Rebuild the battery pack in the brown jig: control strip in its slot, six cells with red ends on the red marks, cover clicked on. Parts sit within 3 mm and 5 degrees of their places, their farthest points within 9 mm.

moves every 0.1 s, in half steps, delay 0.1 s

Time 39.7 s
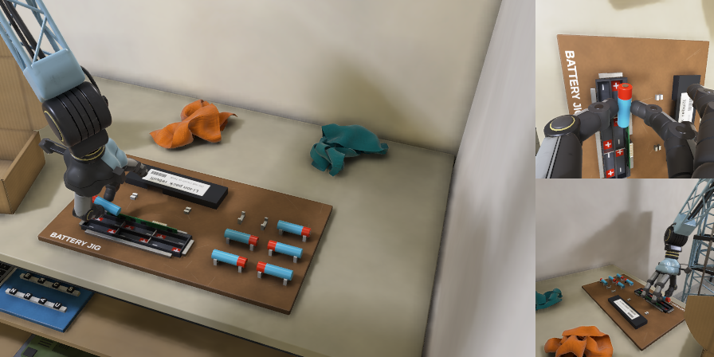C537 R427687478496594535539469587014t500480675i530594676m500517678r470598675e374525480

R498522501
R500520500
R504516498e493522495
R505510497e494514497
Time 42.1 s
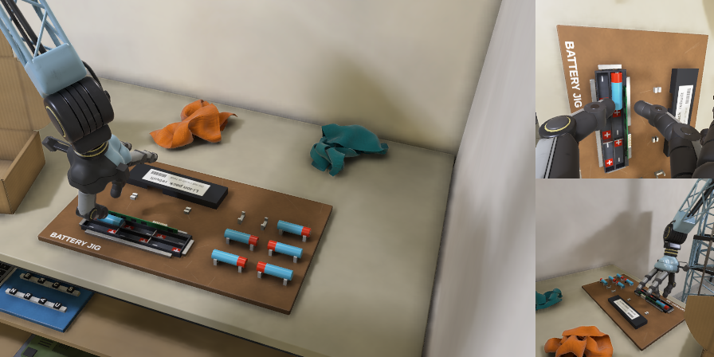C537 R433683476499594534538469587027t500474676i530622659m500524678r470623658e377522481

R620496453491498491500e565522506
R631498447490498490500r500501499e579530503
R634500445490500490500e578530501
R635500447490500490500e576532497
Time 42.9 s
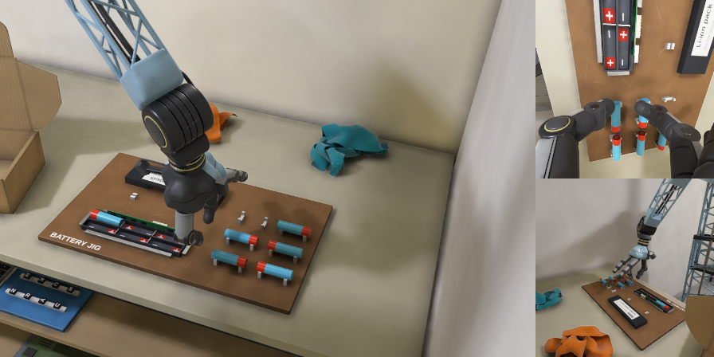C537 R485682455511597521534476591027t500474676i530624657m500524678r470624657e408534480

R620512453490498490500e570538482
R595516462493500490500e558534482
R567520473496500493500e539534483
R536518487
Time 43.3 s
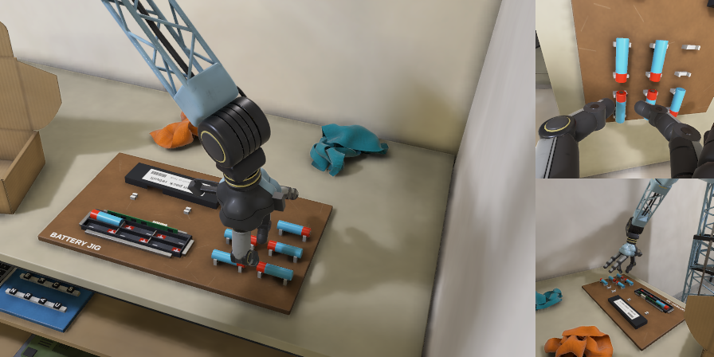C537 R507685446516597515532480593027t500474676i530624657m500524678r470624657e421540476

R515516494498500496500
hold
R500502500
hold
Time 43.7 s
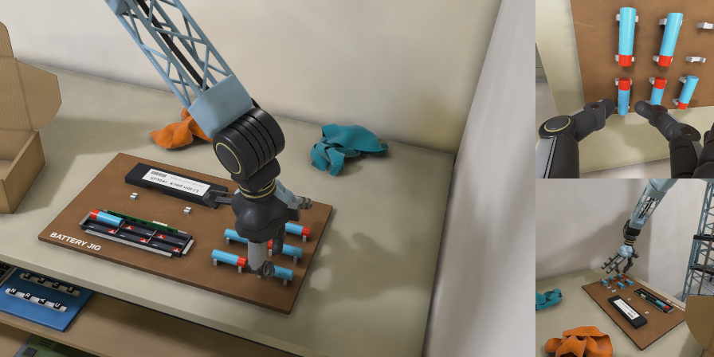C537 R511687445518597514531481593027t500474676i530624657m500524678r470624657e422543476

hold
R500502500
R500506500
R503518501499500503500
R504526503
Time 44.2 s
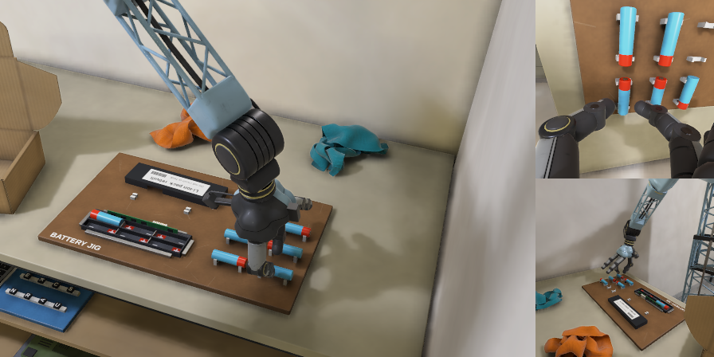C537 R511688444518597514531481593027t500474676i530624657m500524678r470624657e423544475

R506532503
R505530504e504526491
R505522504
R502512504
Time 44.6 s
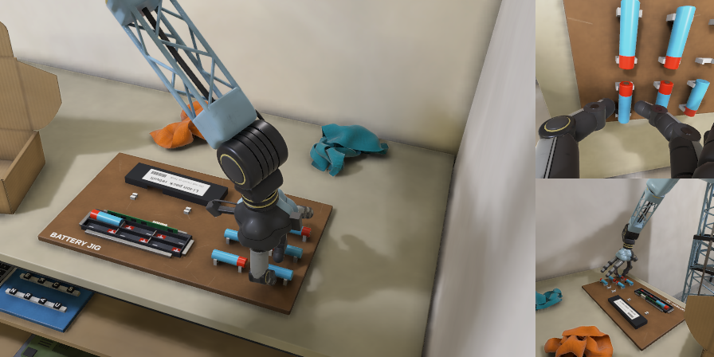C537 R512694445517598514532481593027t500474676i530624657m500524678r470624657e425548473

hold
hold
Rt500501500m500498500
Rt500504500m500495500
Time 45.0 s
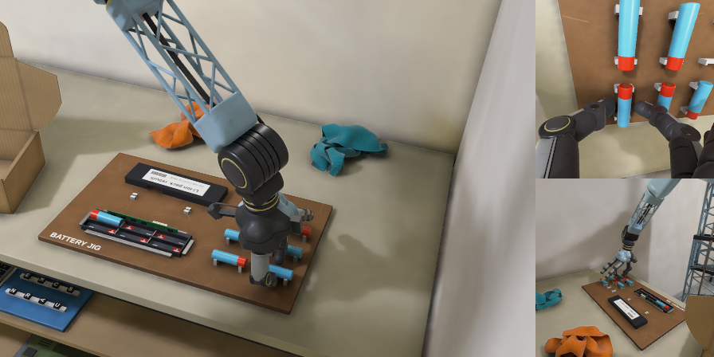C537 R512695445517598514532481593027t500474675i530624657m500524678r470624657e425548473

Rm500495500
Rt500504500m500495500
Rt500504500m500495500
Rt500504500m500495500
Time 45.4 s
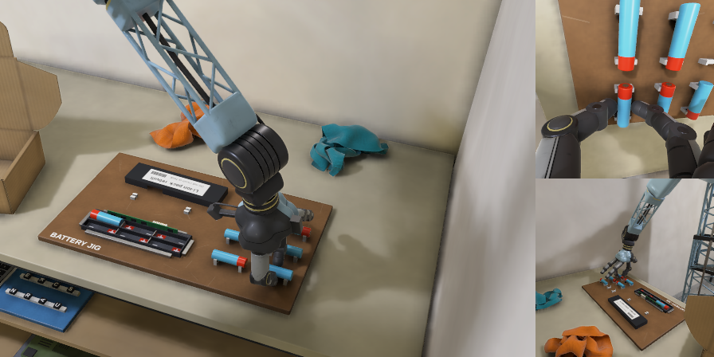C537 R512695445517598514532481593017t500478676i530624657m500518678r470624657e425548473

Rt500499500m500499499
Rt500502499i500499501m500494497r500499502
Rt500505498i500493506m500489496r500496504
Rt500508497m500487495r500493506
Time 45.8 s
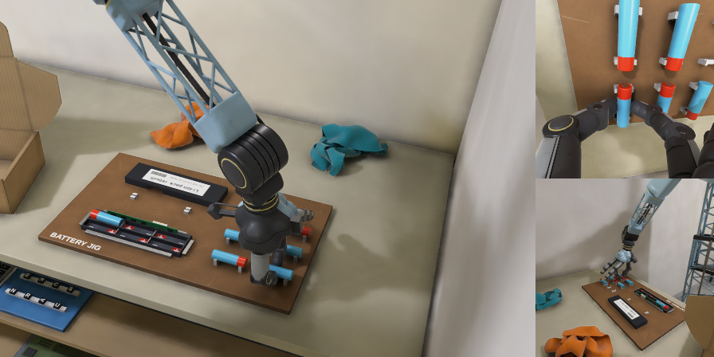C537 R512695446517598514532481593015t500478675i530623659m500516678r470624658e425548473

Ri500492506r500493506
R500494500t500508497i500492506r500492506
R500484500i500492506r500492506
R500466500i500492505r500492506
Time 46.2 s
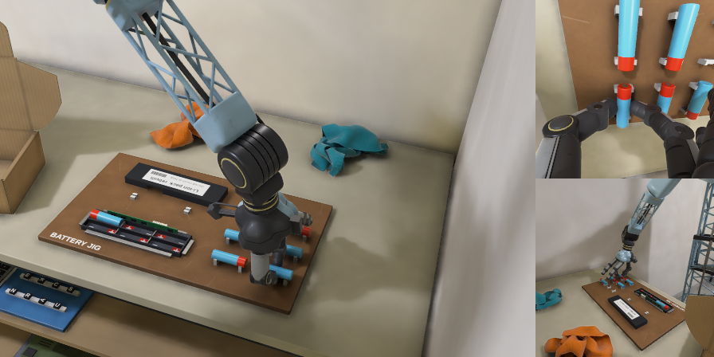C537 R512694445517598514532481593014t500479675i530613667m500516678r470614665e425547474

R496448502i500492505r500492505
R483440507503500501500i500492505r500492505e480454518
R464448513504500503500i500492505r500492505e469456519
R432466526506500506500i500492504r500492505e458462518
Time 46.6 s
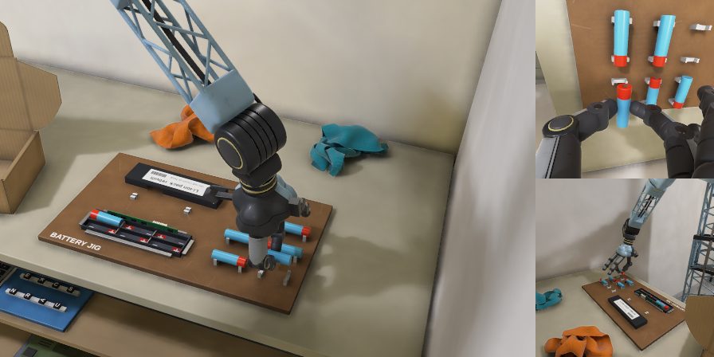C537 R509683447517597516532480593014t500479675i530603673m500516678r470605672e421539477

R404484536507502510500e446466518
R383494545511502512500e436468516
R372498549511500512500i500496501r500499500e431468515
R366500550511500512500e431468512
